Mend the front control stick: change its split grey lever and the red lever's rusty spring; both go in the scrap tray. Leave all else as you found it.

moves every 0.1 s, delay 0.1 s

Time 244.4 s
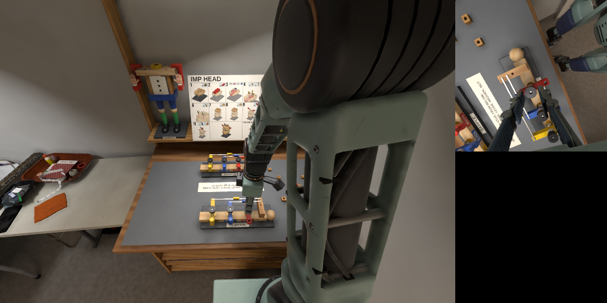C542 R516648337500600500509500400033e519506287

R500500500500441501500
R500500500500441501500
R500500500500441500500
R500500500500441500500
R500500500500441501500
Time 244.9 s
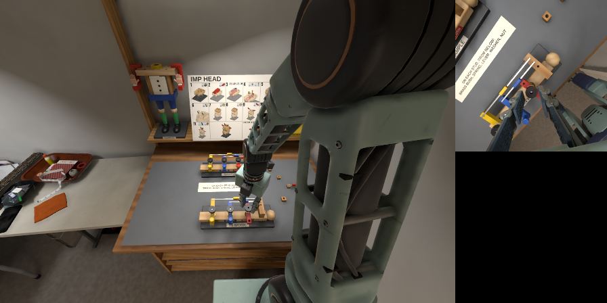C542 R516648337500600500593500464033e523505288

R501500500500440501500
R501500500500441500500
R500500500500441500500
R499500500499442500500
R500500500499441500500
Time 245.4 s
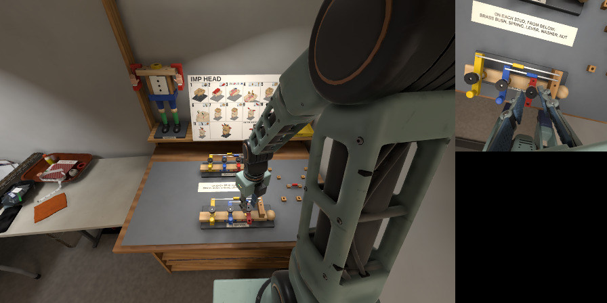C542 R516648337500600500573500568033e528506288

R500500500500441501500
R500500499500442501500
R501500499500441500500
R500501500500441500500
R500502500500440501500
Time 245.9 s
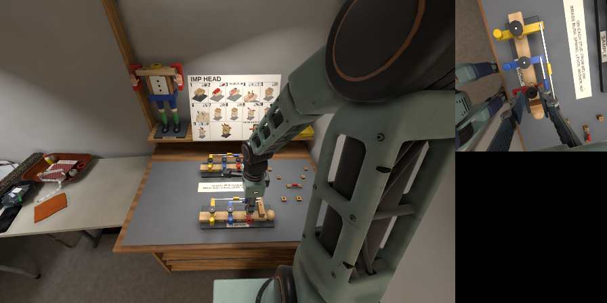C542 R516648337500600500471500596033e532506289

R500503500500441501500
R500505500500441500500
R500506500500445500500
R500504501500466500500
R500501500500489500467
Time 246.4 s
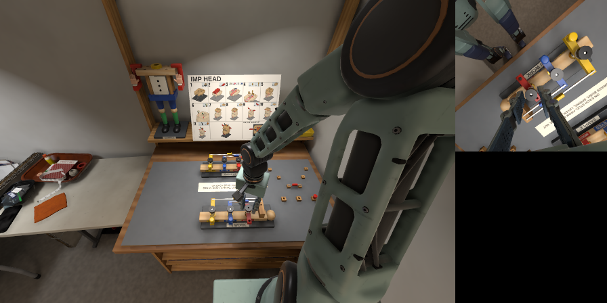C542 R516650337500600500405500531033e537507292

hold
hold
hold
hold
hold
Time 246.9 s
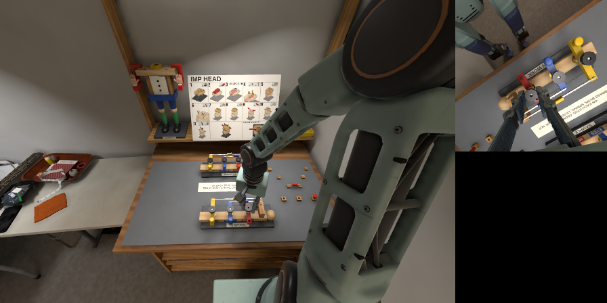C542 R516650337500600500404500530026e537507292

R500500501500504500500
R500500501500525500500
R500500501500547500500
R500500501500557500500
R500500500500559499500
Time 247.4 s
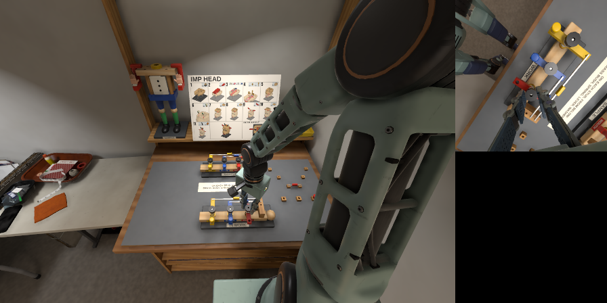C542 R516650337500600500437500578025e535507292

R500500500500559499500
R500500500500559499500
R500500500500559499500
R500500500500558499500
R500500499500558499500
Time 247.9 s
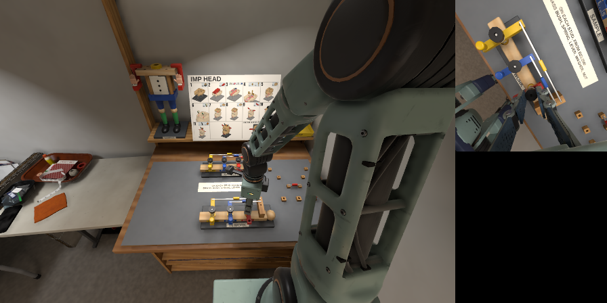C542 R516650337500600500542500591025e528506291

R500500499500558499500
R500500499500559499500
R500500499500560499500
R500500499500559499500
R499500499500558499500
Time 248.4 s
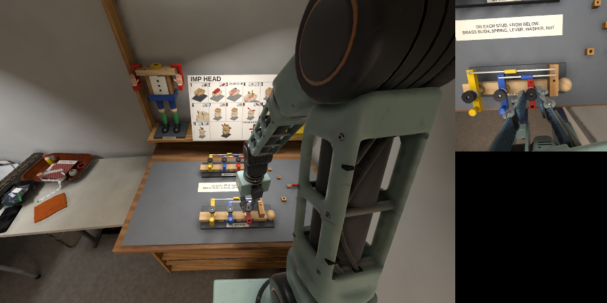C542 R516650337500600500600500502025e524506290

R499500499500558499500
R499499499499559499500
R499499499499560499500
R498499499499559499500
R498500499500558500500
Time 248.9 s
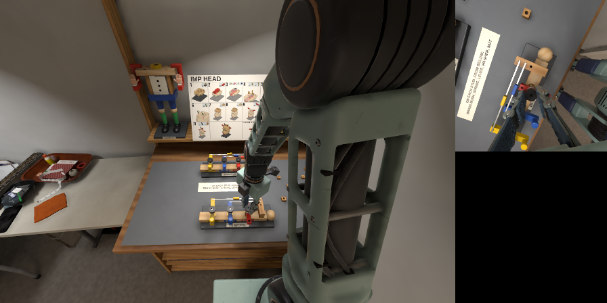C542 R517650337500600500546500411025e518507289

R498500499500559500500
R498499500499559500500
R498499500499559500500
R498499500500559500500
R498499500500554500500
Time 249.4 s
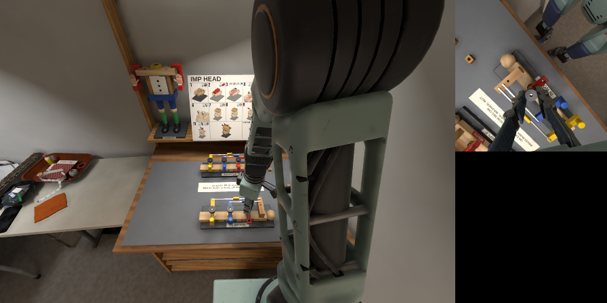C542 R517650337500600500440500420025e512507288

R498499500500534500500
hold
R498499501
hold
R498499501500500500510
R498499501500500500508
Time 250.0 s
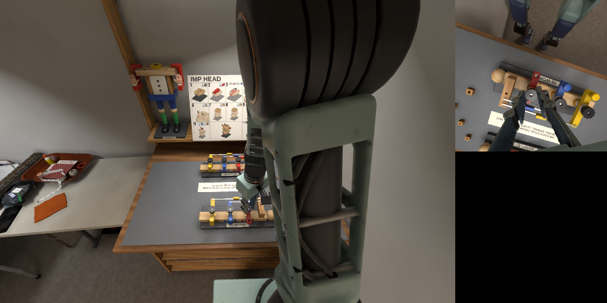C542 R517650337500600500419500442025e510508288

hold
hold
R500500500500495500500
R500496500500474500500
R500492500500453500500
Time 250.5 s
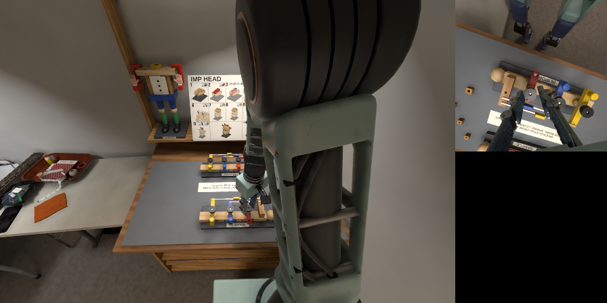C542 R516650337500600500423500436033e512507287

R501494500500443500500
R501498499500441500500
R500500500500442500500
R500500500500441500500
R500500500500441501500
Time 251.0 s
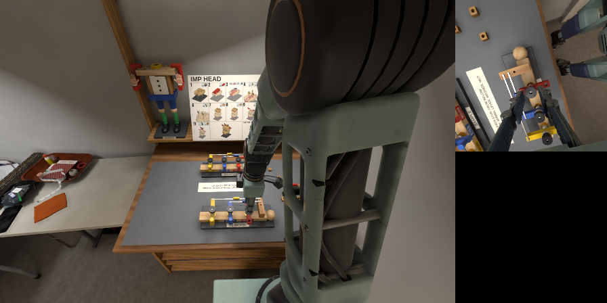C542 R516648337500600500520500402033e518506287

R500500500499441501500
R500500500500441500500
R500500500500441500500
R500500499500441501500
R500500500500442501500
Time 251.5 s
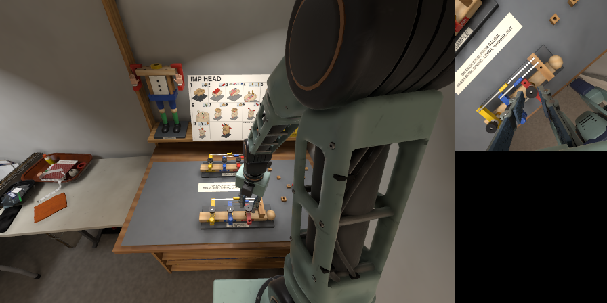C542 R516648337500600500597500475033e523505288

R500501500500441500500
R500500500500442500500
R500500500500441500500
R501500500500441500500
R500500500499442501500
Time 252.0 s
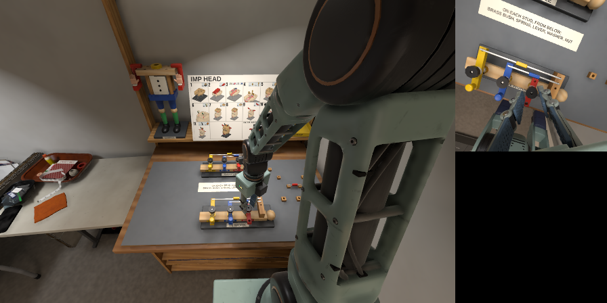C542 R516648337500600500565500576033e527506288

R500500500499441501500
R501500500500441500500
R500501500500440500500
R500502500500441501500
R500503500500441501500
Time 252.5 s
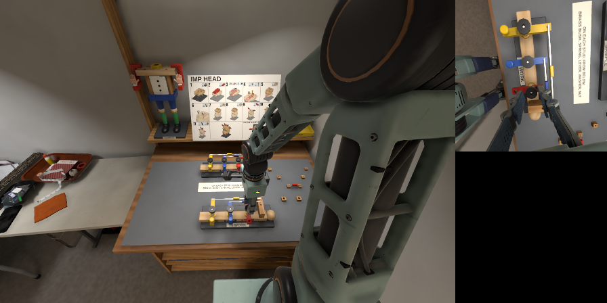C542 R516648337500600500460500592033e532506290

R500505499500441501500
R500506500500445500500
R500503501500466500500
R500501500500488500467
hold
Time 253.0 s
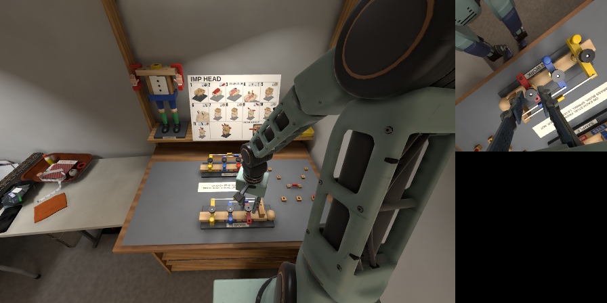C542 R516650337500600500404500529033e536507292

hold
hold
hold
hold
R500500500500504500500
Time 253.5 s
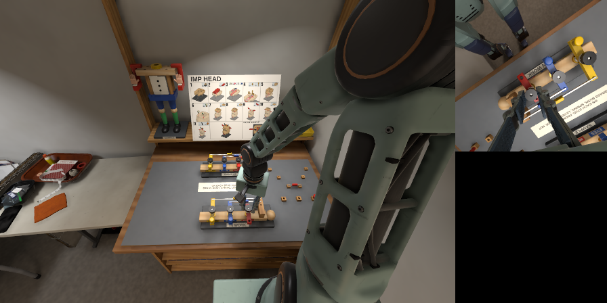C542 R516650337500600500404500530026e536507292

R500500500500525500500
R500500500500547500500
R500500500500556500500
R500500500500558500500
R500500500500558499500
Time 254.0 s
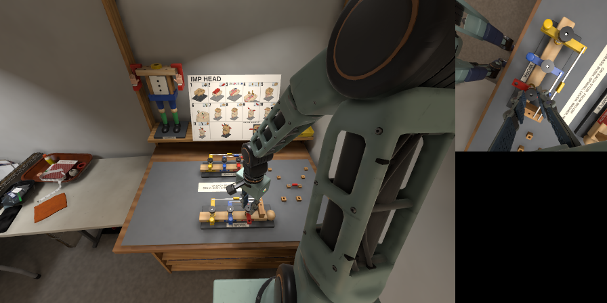C542 R516650337500600500446500584026e532507292

R500500500500559499500
R500500500500559499500
R500500500500559499500
R500500500500558499500
R500500499500559499500
